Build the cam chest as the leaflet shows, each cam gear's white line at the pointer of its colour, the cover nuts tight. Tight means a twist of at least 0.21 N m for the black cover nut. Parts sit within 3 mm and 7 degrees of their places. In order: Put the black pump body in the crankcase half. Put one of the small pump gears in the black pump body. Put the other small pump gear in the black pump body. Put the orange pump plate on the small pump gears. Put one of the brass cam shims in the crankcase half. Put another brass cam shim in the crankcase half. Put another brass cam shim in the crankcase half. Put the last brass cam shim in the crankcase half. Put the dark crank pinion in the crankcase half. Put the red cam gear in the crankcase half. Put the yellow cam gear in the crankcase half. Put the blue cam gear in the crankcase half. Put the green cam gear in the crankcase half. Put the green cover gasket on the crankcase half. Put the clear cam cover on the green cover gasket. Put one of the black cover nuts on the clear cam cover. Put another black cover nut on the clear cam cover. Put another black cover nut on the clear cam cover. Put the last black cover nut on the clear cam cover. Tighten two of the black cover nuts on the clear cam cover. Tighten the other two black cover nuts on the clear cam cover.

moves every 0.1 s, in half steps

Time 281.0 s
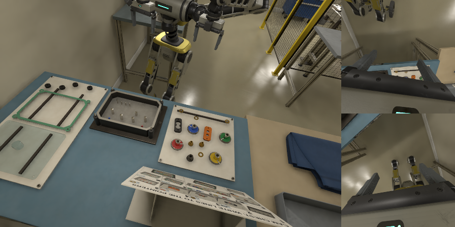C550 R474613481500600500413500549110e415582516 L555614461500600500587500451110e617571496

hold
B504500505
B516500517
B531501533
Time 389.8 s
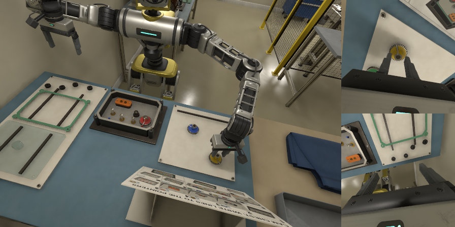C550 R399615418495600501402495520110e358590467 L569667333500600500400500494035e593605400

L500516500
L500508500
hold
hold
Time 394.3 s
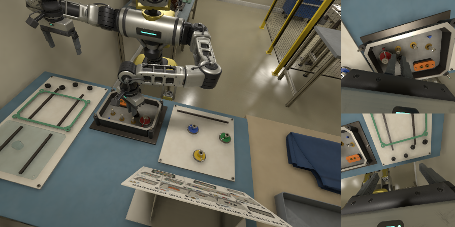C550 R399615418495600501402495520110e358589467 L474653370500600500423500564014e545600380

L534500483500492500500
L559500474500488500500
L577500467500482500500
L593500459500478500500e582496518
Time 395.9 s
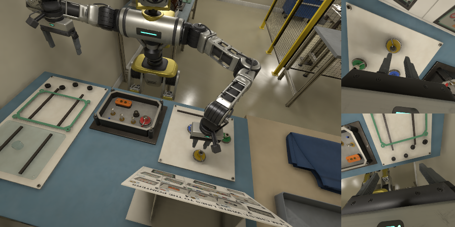C550 R399615418495600501402495520110e358589467 L548659336499600500400499507034e588602396

L514532493499496498505
L502520499
L500510500500500500497
hold
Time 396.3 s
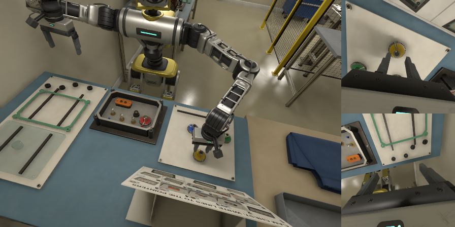C550 R399615418495600501402495520110e358589467 L550664335500600500400500505037e588604396

hold
L498500501
hold
hold
hold
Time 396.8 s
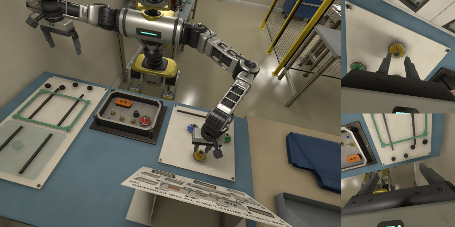C550 R399615418495600501402495520110e358589467 L550664335500600500400500505036e588604396

L504510499500496500500
L507520497500492500500
L507524497
L504522499
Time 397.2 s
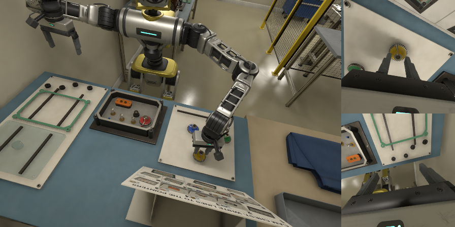C550 R399615418495600501402495520110e358589467 L551667335500600500400500502036e588606396

L500516500
L500508500
L500504500
hold
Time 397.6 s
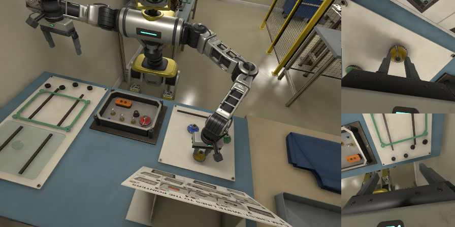C550 R399615418495600501402495520110e358589467 L551670335500600500400500502036e588607396

L500500500500500500479
hold
hold
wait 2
L500500500500498500493
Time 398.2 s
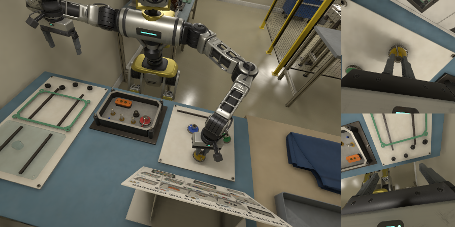C550 R399615418495600501402495520110e358589467 L551670335500600500400500502020e588607396

L500500500500498500504
L500500500500500500500
hold
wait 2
L500478500
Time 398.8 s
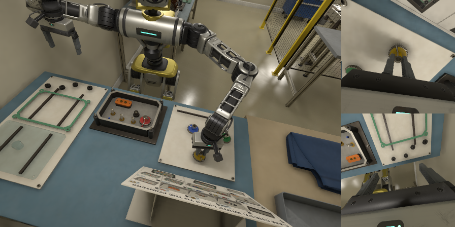C550 R399615418495600501402495520110e358589467 L551670335500600500400500501020e588607396

L498454501
L485424506500504500500e502466499
L467408515500508500500
L436414528500516500500
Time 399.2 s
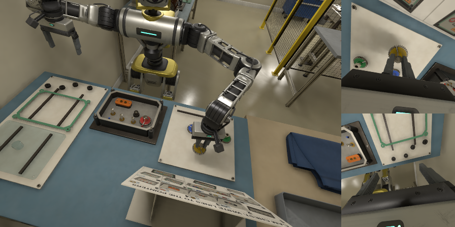C550 R399615418495600501402495520110e358589467 L548656336500600500400500504020e588601396

L408436541500522500500
L390466550500528500500
L383486552500530500500e460492472
L382498555500530500500e447492467
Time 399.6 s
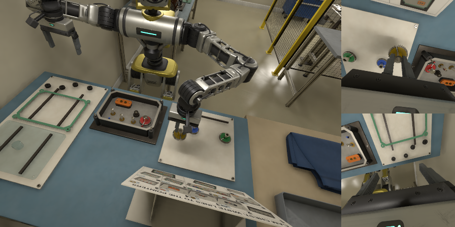C550 R399615418495600501402495520110e358589467 L523647347500600500403500526020e582598392

L380498556500530500500e441492467
L380500556501530502500e432496466
L381498553501530502500e423498467
L381500553500530500500e416498470
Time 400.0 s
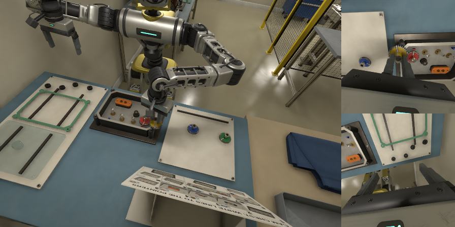C550 R399615418495600501402495520110e358590467 L497647359500600500412500547020e567597384

L383500552500528500500e407498473
L394508548500526500500e414500481
L411516542501524502500
L441524526501516502500
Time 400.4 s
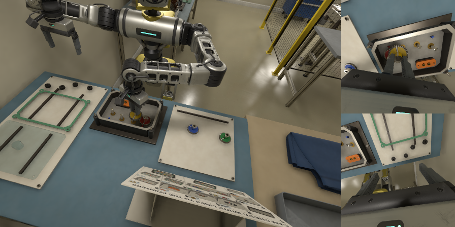C550 R399615418495600501402495520110e358590467 L476650369500600500422500562020e549597380

L471526513
L491520505500502500500
L496508501
hold
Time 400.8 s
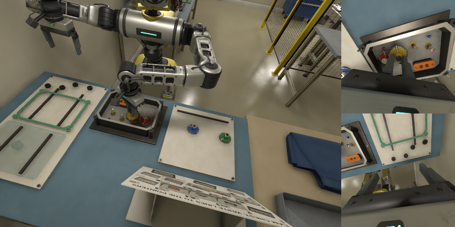C550 R399615418495600501402495520110e358590467 L474653370500600500423500564020e545600380

hold
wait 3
L502508499
L502520499
L501530502
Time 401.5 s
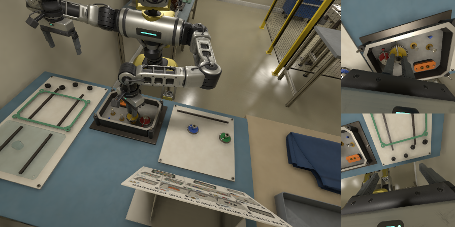C550 R399615418495600501402495520110e358590467 L474656370500600500423500564020e545601380

L501536502
L500538500
L500532500
L500518500
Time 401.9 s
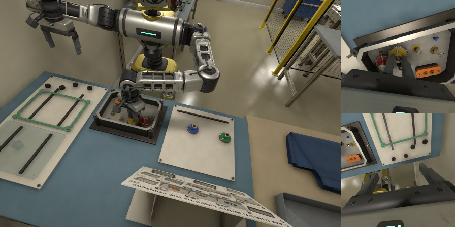C550 R399615418495600501402495520110e358590467 L474663370500600500423500564020e545605380

hold
hold
L500502500500500500515
L500502500500500500508
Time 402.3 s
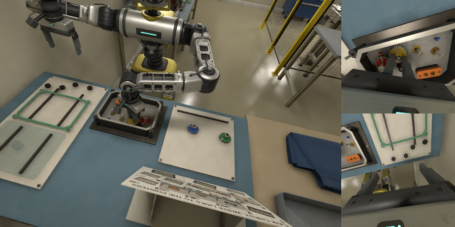C550 R399615418495600501402495520110e358590467 L474664370500600500423500564020e545605380

L500500500
hold
L500496500
L501480502500498500500
